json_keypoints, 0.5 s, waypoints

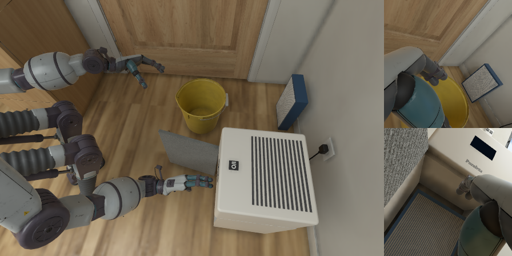R 454 -457 243, 64 -61 -47, 34 -33 88, 119, tips 21 -44 132, 30 157 134, 5 159 134. L 556 26 493, 33 -83 -44, -88 -44 17, 119, tips 21 13 152, 30 -130 154, 6 -130 154. Camera 316 -631 1172, 27 42 -87, 79 -61 -4
{"right": {"points": [378.1, -383.4, 299.6, 430.8, -434.1, 181.8, 478.2, -479.3, 304.4], "thumb": [21.0, -43.5, 132.2], "index": [30.0, 157.1, 134.0], "middle": [5.3, 159.4, 133.5]}, "left": {"points": [515.4, 125.7, 545.5, 494.4, -5.1, 504.5, 616.8, 56.4, 481.1], "thumb": [21.4, 13.5, 151.9], "index": [29.9, -129.5, 153.6], "middle": [5.8, -130.1, 154.5]}}

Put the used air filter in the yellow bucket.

{"right": {"points": [396.2, -397.1, 300.6, 448.2, -449.6, 183.2, 495.0, -494.2, 306.2], "thumb": [21.6, -40.4, 133.1], "index": [30.1, 155.4, 134.1], "middle": [5.8, 157.3, 133.6]}}
